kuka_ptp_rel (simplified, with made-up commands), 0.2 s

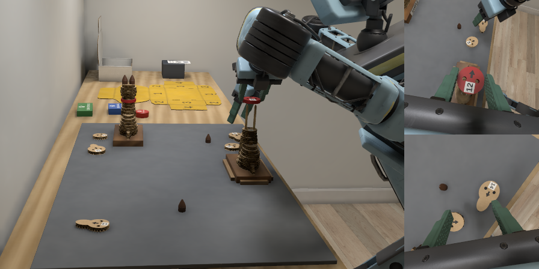R joints 148 55 -114 128 -102 81 98, 478 -265 93, 33 -14 -93, -41 -91 -1, 67. L joints 153 32 -99 124 -81 46 26, 415 -26 218, 21 -59 -78, -94 -33 0, 44. Torso joints 328. Base. Camera 272 1290 515, 19 -94 -30, -98 -21 4

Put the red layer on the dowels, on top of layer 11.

R: PTP_REL {A1 -1.60, A2 0.22, A3 0.09, A4 -3.67, A5 1.85, A6 3.92, A7 11.24}
L: PTP_REL {A1 0.01, A2 -0.01, A3 -0.03, A4 0.08, A5 -0.09, A6 -0.04, A7 0.11}
L: GRIP(35.4)
